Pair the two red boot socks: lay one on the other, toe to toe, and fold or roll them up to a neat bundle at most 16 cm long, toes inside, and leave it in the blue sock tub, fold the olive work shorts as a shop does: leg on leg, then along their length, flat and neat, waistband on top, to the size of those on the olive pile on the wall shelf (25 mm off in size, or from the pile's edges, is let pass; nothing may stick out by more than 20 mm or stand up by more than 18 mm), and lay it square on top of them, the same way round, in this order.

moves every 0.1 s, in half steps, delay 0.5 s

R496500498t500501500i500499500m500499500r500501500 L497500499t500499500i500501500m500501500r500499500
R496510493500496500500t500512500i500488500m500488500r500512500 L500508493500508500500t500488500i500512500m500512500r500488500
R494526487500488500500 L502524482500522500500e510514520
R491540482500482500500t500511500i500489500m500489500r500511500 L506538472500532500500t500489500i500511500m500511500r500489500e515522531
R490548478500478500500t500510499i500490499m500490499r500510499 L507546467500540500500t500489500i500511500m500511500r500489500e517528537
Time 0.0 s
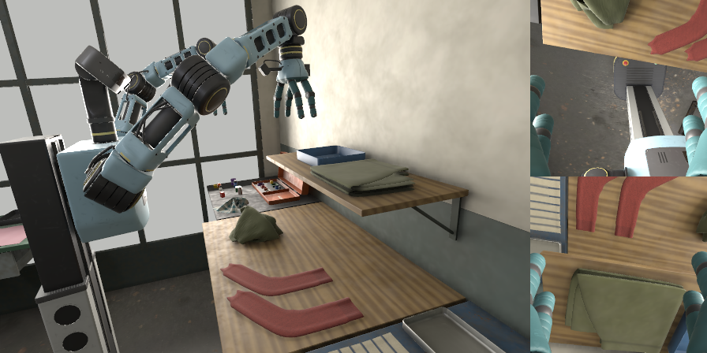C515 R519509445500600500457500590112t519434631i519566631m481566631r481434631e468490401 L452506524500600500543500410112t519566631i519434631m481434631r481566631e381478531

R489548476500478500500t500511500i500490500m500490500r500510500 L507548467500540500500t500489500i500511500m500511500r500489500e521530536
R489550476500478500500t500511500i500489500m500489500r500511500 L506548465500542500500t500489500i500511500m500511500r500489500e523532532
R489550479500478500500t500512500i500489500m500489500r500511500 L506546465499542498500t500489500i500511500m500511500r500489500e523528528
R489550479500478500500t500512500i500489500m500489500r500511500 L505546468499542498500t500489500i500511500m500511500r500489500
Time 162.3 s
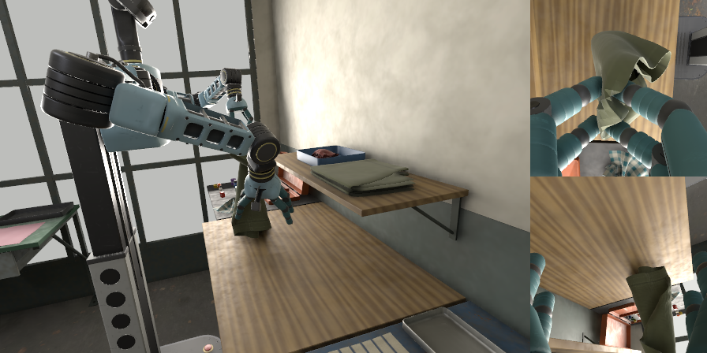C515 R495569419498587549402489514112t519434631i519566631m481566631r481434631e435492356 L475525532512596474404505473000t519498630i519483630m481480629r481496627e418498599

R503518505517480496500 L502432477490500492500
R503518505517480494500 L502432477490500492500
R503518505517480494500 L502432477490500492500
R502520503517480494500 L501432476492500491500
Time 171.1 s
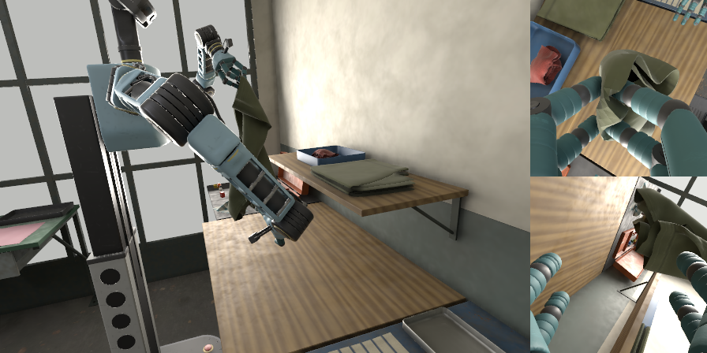C515 R500583435482539590457415529090t519447631i519553631m481553631r481448631e463501370 L477482520550581469428519433000t518498630i519483630m481480629r481496627e427481595

R495496522503512541500 L495492503498486497500
R495496522500512540500 L495492503498484497500
R494496520500514540500 L495492503498484497500e497486499
R495494522500514540500 L493490504498486497500
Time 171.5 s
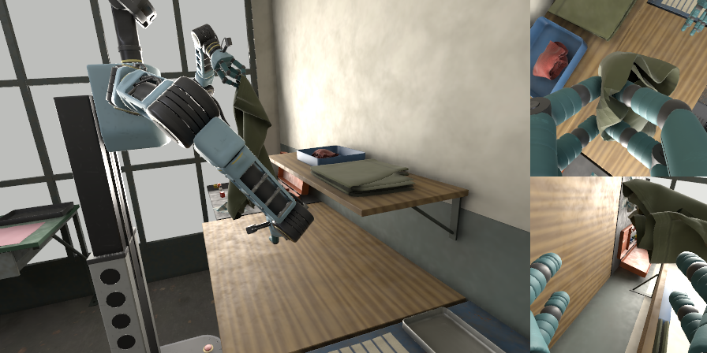C515 R500582438480535592480407531090t519447631i519553631m481553631r481448631e465503372 L477481520554580473434520428000t518498630i519483630m481480629r481496627e426480595

R495494522500514540500 L493492504500486496500
R495494522500514540500 L493492504500486496500
R495496522501514542500 L495492503498486497500
R494496520501514542500 L495490503498486497500
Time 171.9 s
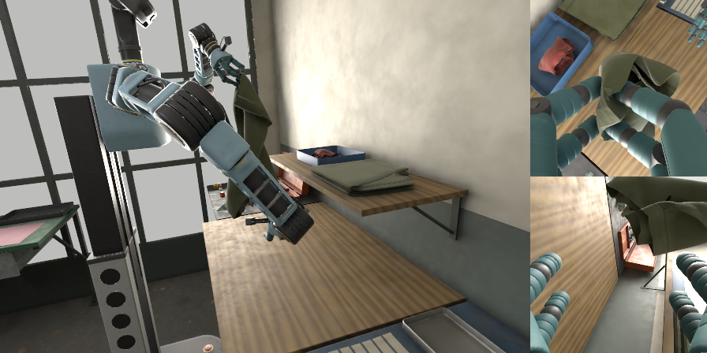C515 R500582442479529593505405531090t519447631i519553631m481553631r481448631e467504374 L477480521557579476441520422000t518498629i519483630m481480629r481496627e426479595

R494496520500512540500 L495490503498486497500
R494496520498510542500 L494490502498484497500
R493496519496508541500 L494492502498484497500
R495496518494508542500 L495492503498484497500
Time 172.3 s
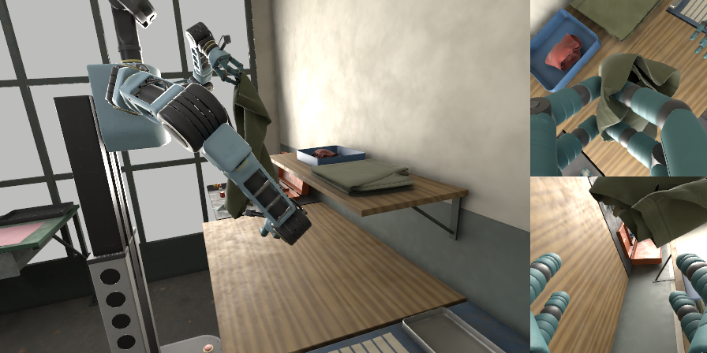C515 R499581445481525595529409530090t519447631i519553631m481553631r481448631e468505376 L477479522560577480448520417000t518498629i519483630m481480629r481496627e426477595

R495494518494508542500e498506501 L495492503498486497500
R496494519494508542500 L495490503498486497500
R493494519497508543500 L494490502500486496500
R493496519496508541500 L494492502500486496500
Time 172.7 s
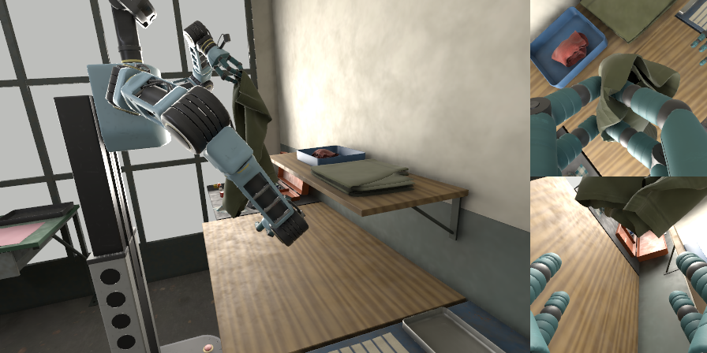C515 R499580449482520596552419527090t519447631i519553631m481553631r481448631e469506377 L477478522563576484455520413000t518498629i519483630m481480629r481496627e426475594

R495496518496508541500 L495492503500486496500
R495496518494508542500 L495492503498486497500e498484497
R495494518495508544500 L495490503498486497500e493478497
R493494519495508544500 L495492503498484497500e492476498
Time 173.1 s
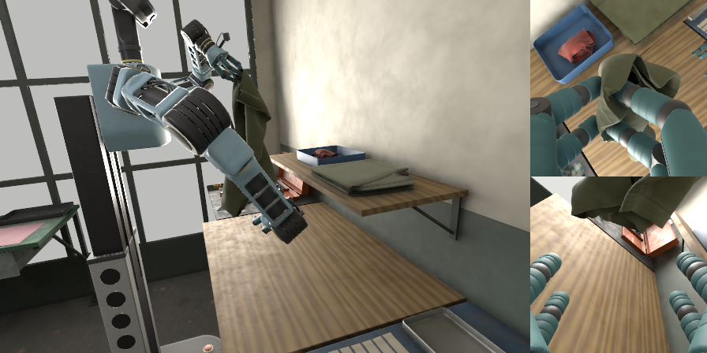C515 R498580452481519596571435527090t519447631i519553631m481553631r481448631e469507377 L477476522566575489463519409000t518498629i519483630m481480629r481496627e427473593

R493494519496506541500e503506505 L495490503498484497500i500532483e493478500
R493496519496506541500e502506506 L495492503498486497500e497482495
R495496518494506542500 L495490503498486497500e500484496
R496496519494508542500 L495490503498486497500e498484497
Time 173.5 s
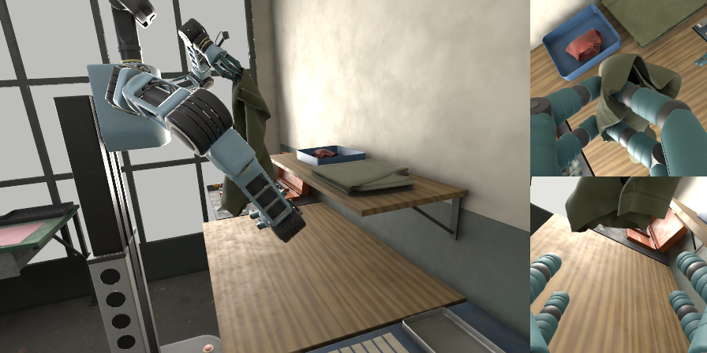C515 R498579455481517597586455524090t519447631i519553631m481553631r481448631e470507378 L476475523568573494471519406000t518498629i519483630m481480629r481495627e428472592

R495494518496508541500 L495492503498486497500e496480493
R496496512497506528500 L494494502
hold
R497498502
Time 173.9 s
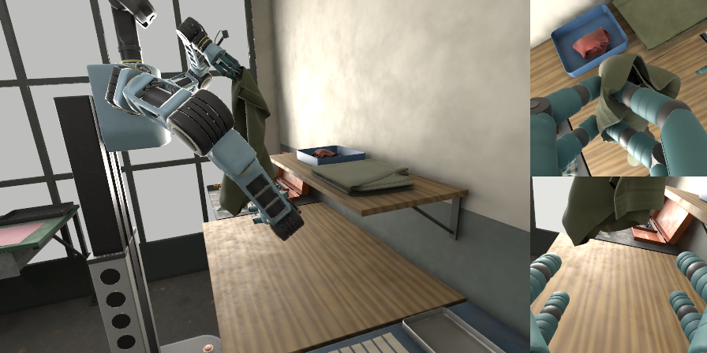C515 R497579458481515597595478522090t519447631i519553631m481553631r481448631e470508379 L476474523569572499479518404000t518498629i519483631m481480629r481495627e426468592

hold
R497498502500500500500
hold
hold
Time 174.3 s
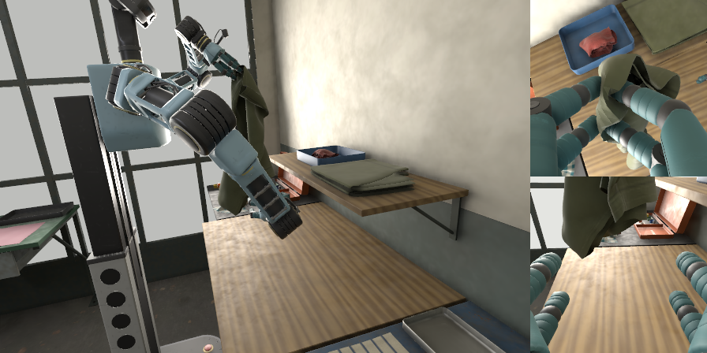C515 R497578460482514597598499518090t519447631i519553631m481553631r481448631e471508380 L476473524570571503486518403000t518498629i519483631m481480629r481495627e426465591

hold
hold
hold
hold
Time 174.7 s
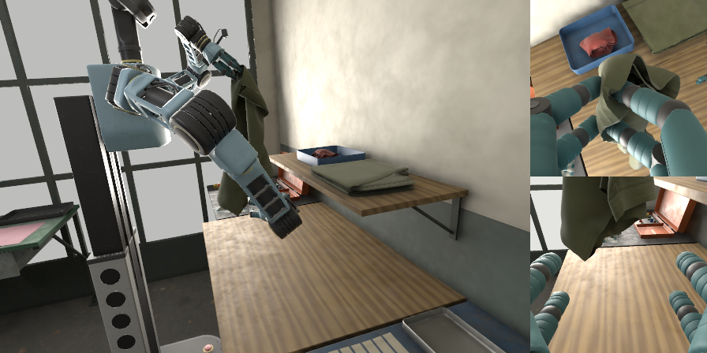C515 R497578460482514597598500518090t519447631i519553631m481553631r481448631e471508380 L476473524570571503486518403000t518498629i519483631m481480629r481495627e426464591

hold
hold
hold
hold
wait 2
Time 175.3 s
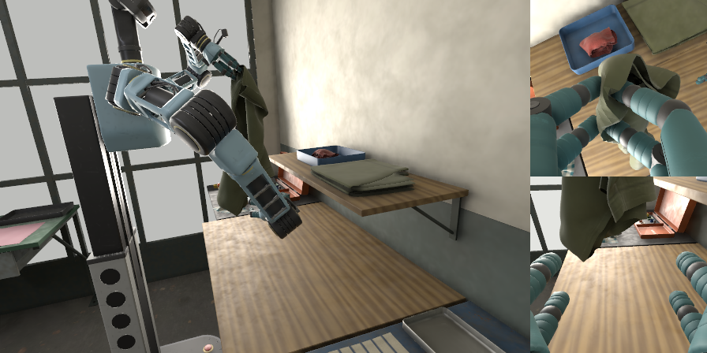C515 R497578460482514597598500518090t519447631i519553631m481553631r481448631e471508380 L476473524570571503486518403000t518498629i519483631m481480629r481495627e426465591

hold
hold
hold
hold
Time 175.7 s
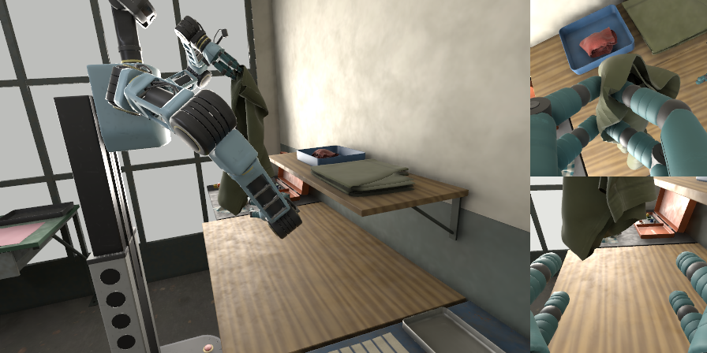C515 R497578460482514597598500518090t519447631i519553631m481553631r481448631e471508380 L476473524570571503486518403000t518498629i519483631m481480629r481495627e426465591

hold
hold
hold
hold
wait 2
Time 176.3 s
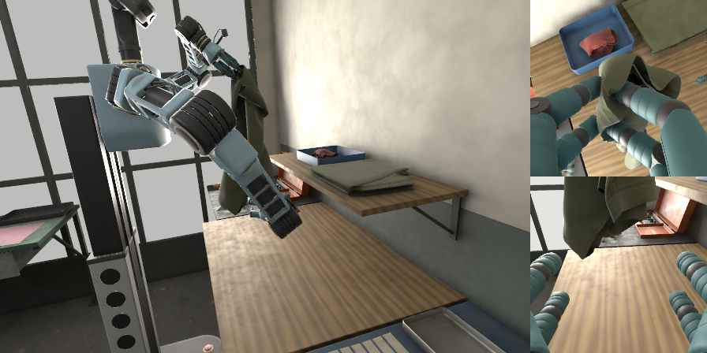C515 R497578460482514597598500518090t519447631i519553631m481553631r481448631e471508380 L476473524570571503486518403000t518498629i519483631m481480629r481495627e426465591

hold
hold
hold
hold
hold
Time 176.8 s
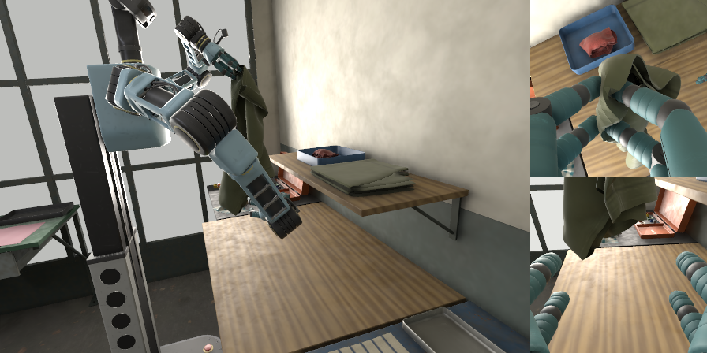C515 R497578460482514597598500518090t519447631i519553631m481553631r481448631e471508380 L476473524570571503486518403000t518498629i519483631m481480629r481495627e426465591

hold
hold
hold
hold
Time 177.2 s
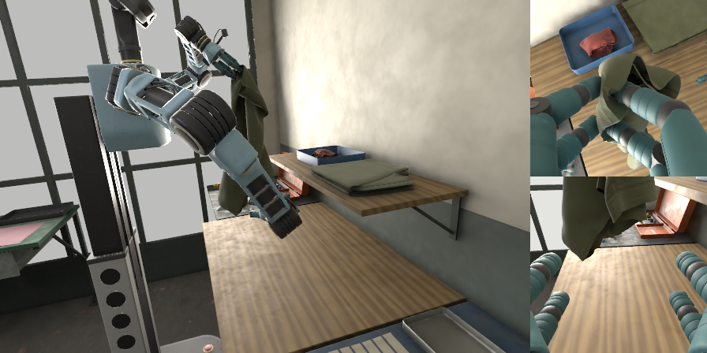C515 R497578460482514597598500518090t519447631i519553631m481553631r481448631e471508380 L476473524570571503486518403000t518498629i519483631m481480629r481495627e426465591

hold
hold
hold
hold
